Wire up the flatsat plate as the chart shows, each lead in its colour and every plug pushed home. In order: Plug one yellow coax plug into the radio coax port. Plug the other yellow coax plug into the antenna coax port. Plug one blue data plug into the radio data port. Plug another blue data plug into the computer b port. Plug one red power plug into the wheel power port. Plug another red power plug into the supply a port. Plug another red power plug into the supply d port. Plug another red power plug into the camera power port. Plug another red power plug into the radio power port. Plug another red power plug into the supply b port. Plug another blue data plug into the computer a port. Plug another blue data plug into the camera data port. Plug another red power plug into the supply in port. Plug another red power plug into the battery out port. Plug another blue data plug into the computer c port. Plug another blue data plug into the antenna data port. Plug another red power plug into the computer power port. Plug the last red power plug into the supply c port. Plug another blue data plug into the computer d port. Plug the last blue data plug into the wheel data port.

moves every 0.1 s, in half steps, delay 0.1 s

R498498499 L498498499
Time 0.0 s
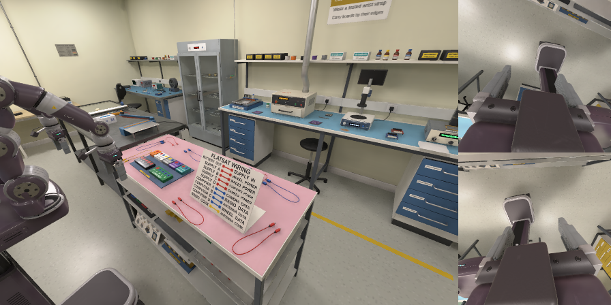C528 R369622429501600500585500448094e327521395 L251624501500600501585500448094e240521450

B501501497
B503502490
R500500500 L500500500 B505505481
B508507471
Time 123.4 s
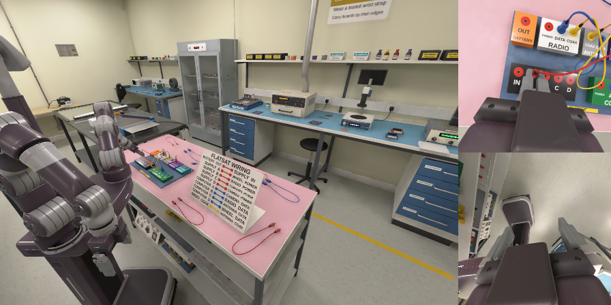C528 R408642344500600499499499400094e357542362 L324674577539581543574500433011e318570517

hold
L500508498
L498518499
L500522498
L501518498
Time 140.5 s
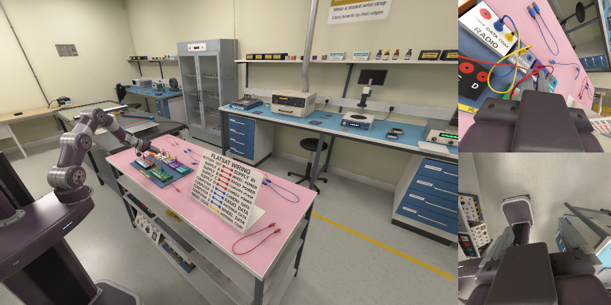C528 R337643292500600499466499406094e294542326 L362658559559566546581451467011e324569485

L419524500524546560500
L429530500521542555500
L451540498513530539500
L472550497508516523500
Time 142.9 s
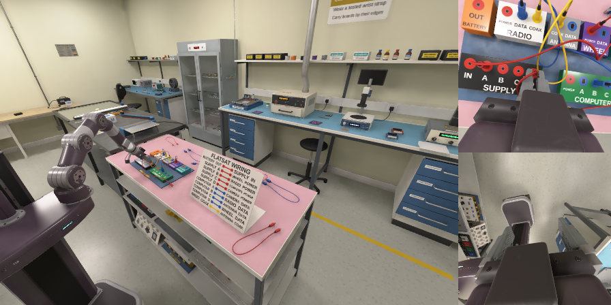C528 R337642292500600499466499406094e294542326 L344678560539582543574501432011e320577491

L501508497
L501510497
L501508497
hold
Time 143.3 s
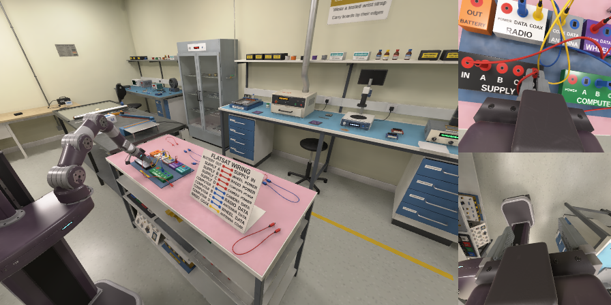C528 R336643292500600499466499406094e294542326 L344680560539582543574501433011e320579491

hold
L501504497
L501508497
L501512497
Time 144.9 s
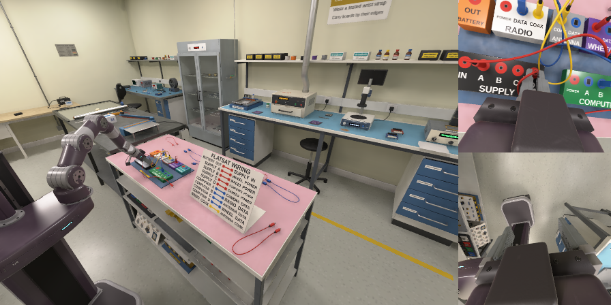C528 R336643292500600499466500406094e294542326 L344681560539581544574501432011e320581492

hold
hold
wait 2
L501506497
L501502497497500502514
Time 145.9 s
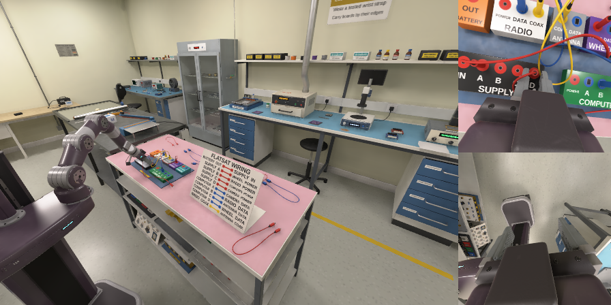C528 R337642292500600499466499406094e294542326 L344682560538582542574500432024e320580492

L493488493
L490476488
L484460479
L477446472
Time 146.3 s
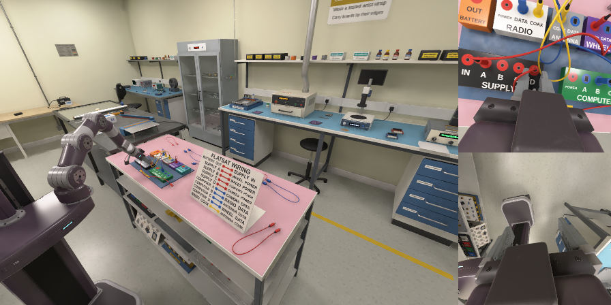C528 R337642292500600499466499406094e294542326 L342678558538582542574501432024e319578491

L471438466
L470436464502502499500
L477440465503508501500
L487448465505520504527
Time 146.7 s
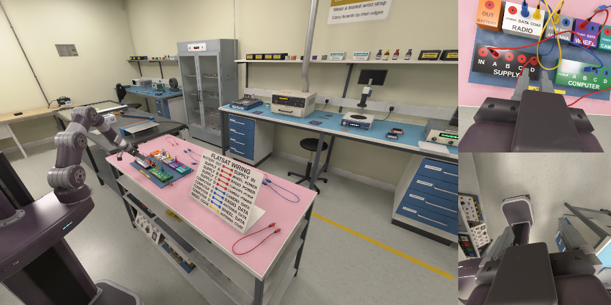C528 R337643292500600499466499406094e294542326 L336666551539581543573501432024e316567483

L508460469511540510500
L528474470518558513500
L543482470524570515500
L547486470527576516500
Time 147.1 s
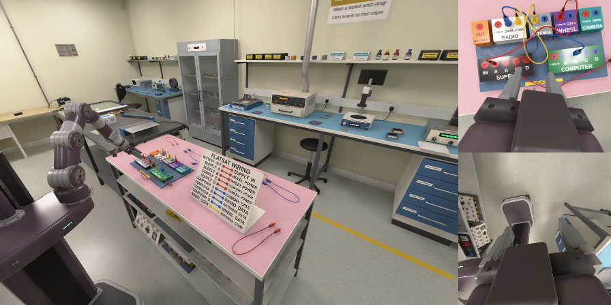C528 R336642292500600499466499406094e294542326 L339658545546581538547514413051e315561477

L548488472530580514500
L548490472531580511500
L547494470531578508500
L547496470532578506500
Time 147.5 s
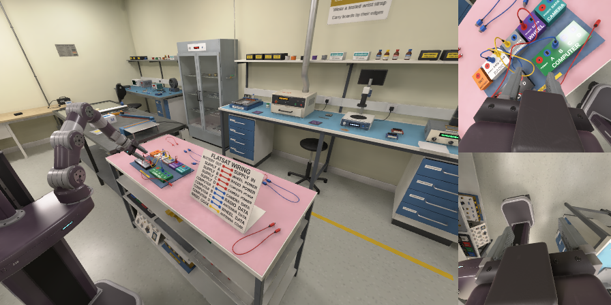C528 R337642292500600499466499406094e294542326 L350656539555579526490537408051e317561477

L547496470534580505500
L546496468535580503500
L546498468536580501500
L546498468537580498500
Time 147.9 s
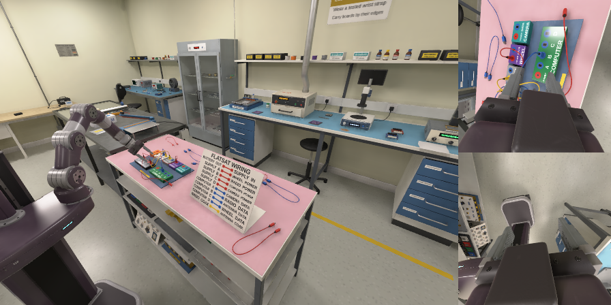C528 R337642292500600499466499406094e294542326 L360656533563577510441556441051e320562478

L546496468539580494500
L546496468540580491500
L546498468538580490500
L544496469537580488500
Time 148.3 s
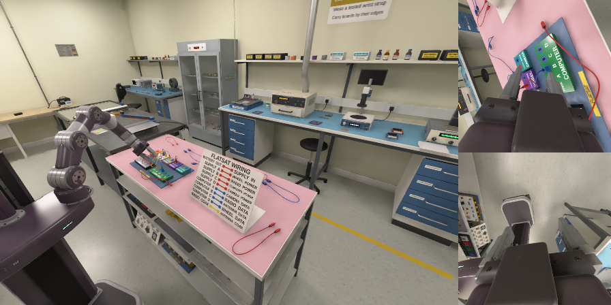C528 R337643292500600499466499406094e294542326 L370656526566575493425566501051e324566481

L543496470538578485500
L542496469539580482500
L542498469539580480500
L542498469537580476500
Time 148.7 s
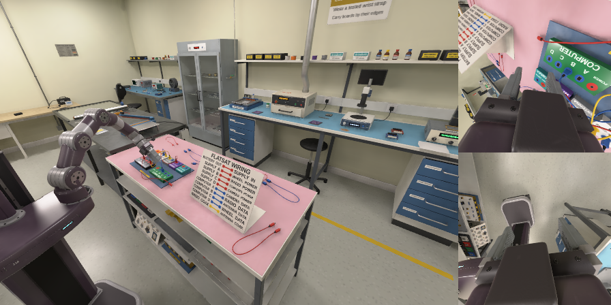C528 R337643292500600499466499406094e294542326 L379656520564573474451564559051e330570483

L540506470534580476500
L535514473533578474500
L529524474529576472500
L525532477527576471500
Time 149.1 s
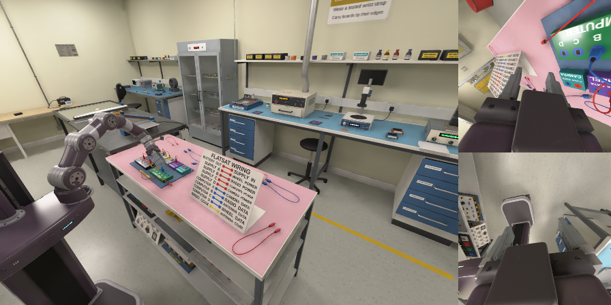C528 R337643292500600499466499406094e294542326 L387658514556571457506548587051e337576486

L524536478526576469500
L522536479526574467500
L522536479523574466500
L522538479521572465500
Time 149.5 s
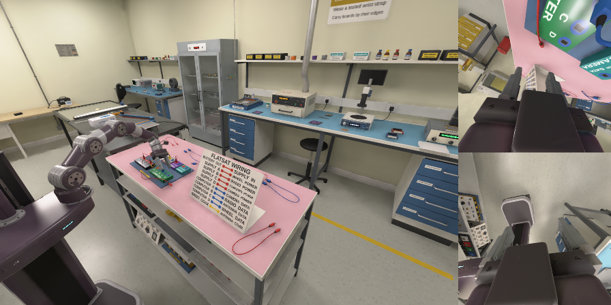C528 R337643292500600499466499406094e294542326 L393666510543570442562524575051e345588490

L519542478518562469500
L518542479513546475500
L511538481507528486500
L506530484503512493500
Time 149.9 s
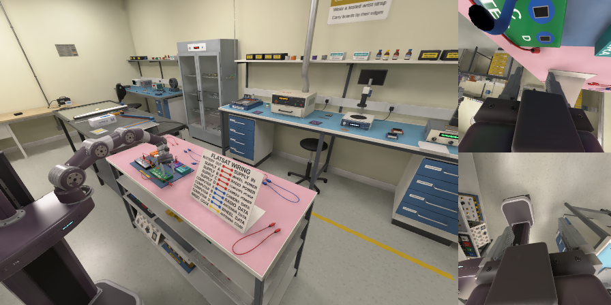C528 R337643292500600499466499406094e294542326 L397675506530569435590502544051e352600491

L502518492
L500508496
hold
hold
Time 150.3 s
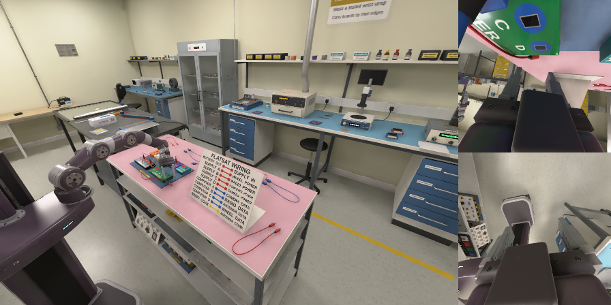C528 R337643292500600499466499406094e294542326 L398679504529569434591500541051e353603491

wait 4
L497496499
hold
hold
hold
Re500502500 L499498498498490497500e493484504
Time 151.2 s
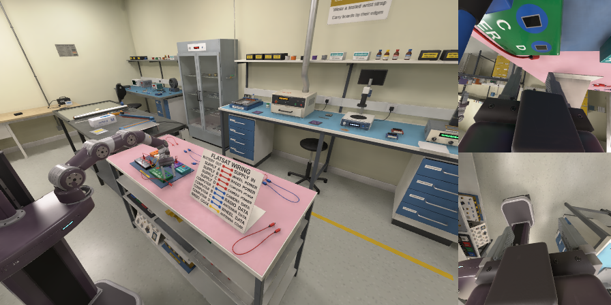C528 R337643292500600499466499406094e294542326 L397679505529569434591500541051e353603491

L498496497497476495500
L497494495496458493500
L495492496495440492500
L492494498496430498500
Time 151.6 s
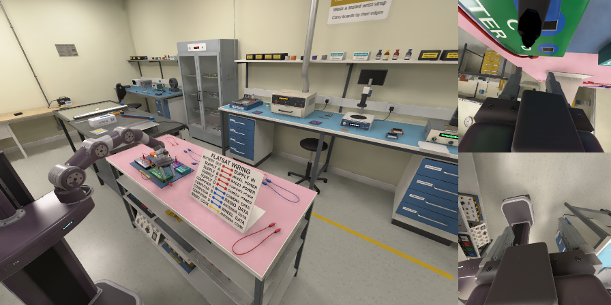C528 R337643292500600499466499406094e294542326 L398679504543567439583498556051e350597491

L488496500499430506500
L484498501504440510500
L480502499506452513500
L480504494505470511500
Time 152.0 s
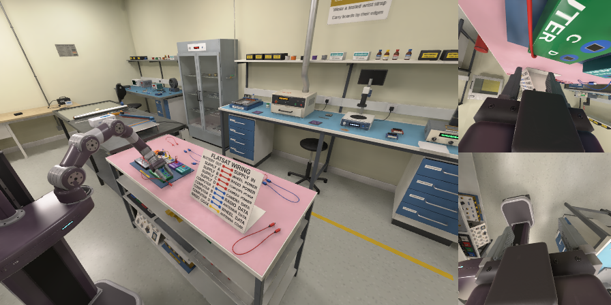C528 R337643292500600499466499406094e294542326 L395678505566567466547499588051e342584487

L480502491502486506500
L487502494
L493500497
hold
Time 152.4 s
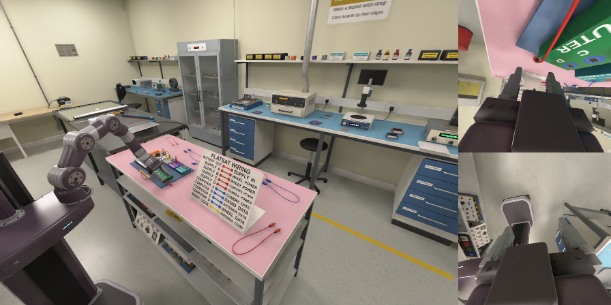C528 R337643292500600499466499406094e294542326 L392679504567571477533500594051e340579484

hold
L500498496
hold
L501500497500500500473
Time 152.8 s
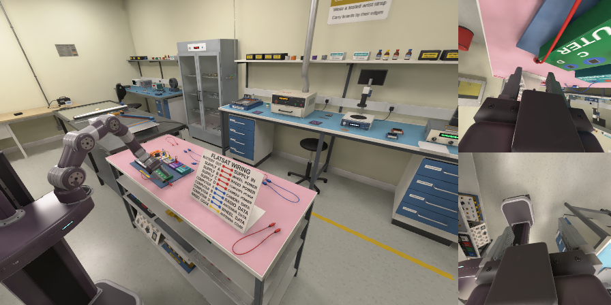C528 R337643292500600499466499406094e294542326 L391679503567571477533500594051e340579484

L507508496500506500500
L515520493500512500500
L521534489500514500500
L522542486500514500500
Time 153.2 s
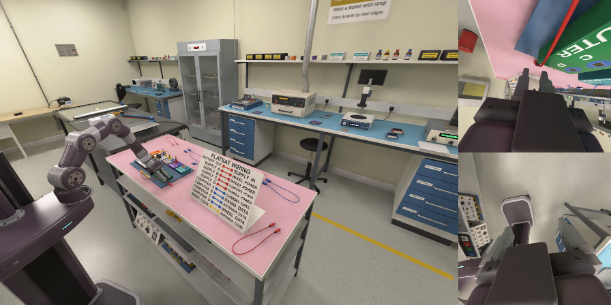C528 R337643292500600499466499406094e294542326 L394683503565571473539500592024e342582485

L515538490500510500500
L507528496
L501516497502500499500
L499512498
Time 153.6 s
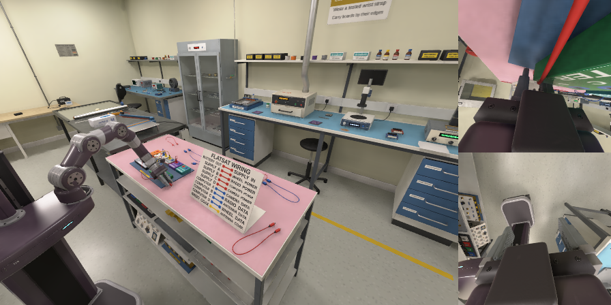C528 R337643292500600499466500406094e294542326 L397689501564571469544500590024e346589488

L499512498
hold
hold
L499504498
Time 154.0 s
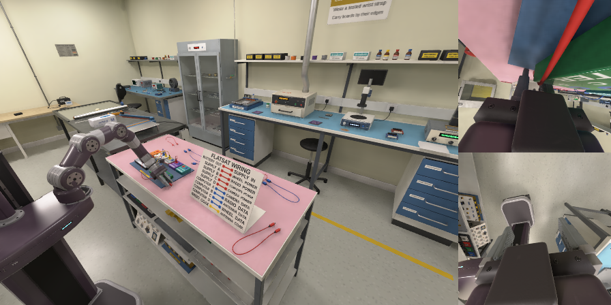C528 R336643292500600500466500406094e294542326 L397690501564570470544498590024e346590488

L499498498498498504476
L499496498
hold
hold
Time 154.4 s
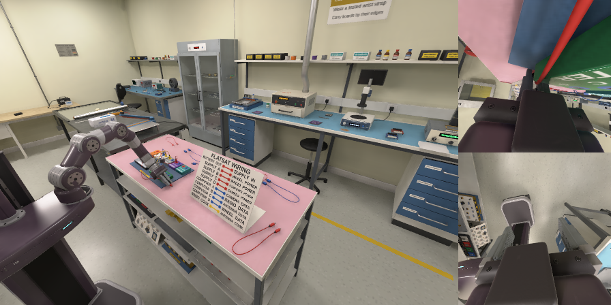C528 R337643292500600499466499406094e294542326 L397689501564571469543500590011e346589487

L500496496
L506494484
L514492470
L524492452
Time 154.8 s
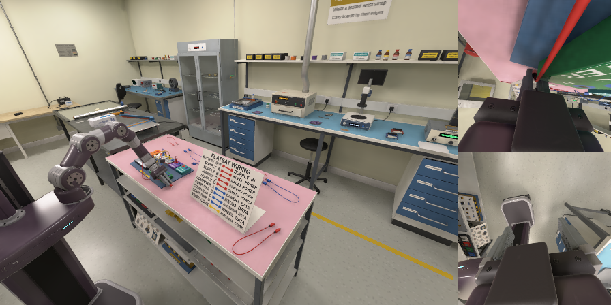C528 R337642292500600499466499406094e294542326 L398689499564571470543500590011e346588487

L531494440
L527502445
L519506459
L510506479
